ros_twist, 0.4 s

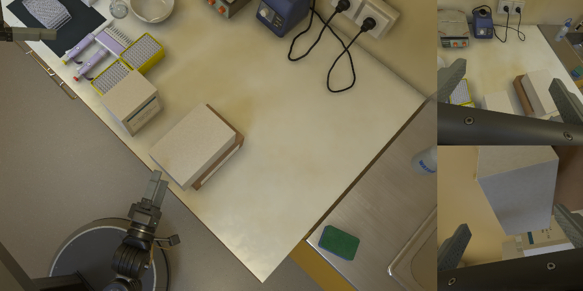R 457 -55 140, 89 46 0, 0 0 -100, 110. L 514 268 467, 78 -43 -45, -45 -89 8, 110. Camera 421 -295 1060, 22 21 -95, 70 -71 1

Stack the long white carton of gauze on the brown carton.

right_twist: {linear: {x: 0.045, y: 0.027, z: 0.050}, angular: {x: 0.00, y: 0.00, z: 0.00}}
right_gripper: {position: 0.110}
left_twist: {linear: {x: 0.000, y: 0.000, z: 0.000}, angular: {x: 0.00, y: 0.00, z: 0.00}}
left_gripper: {position: 0.110}
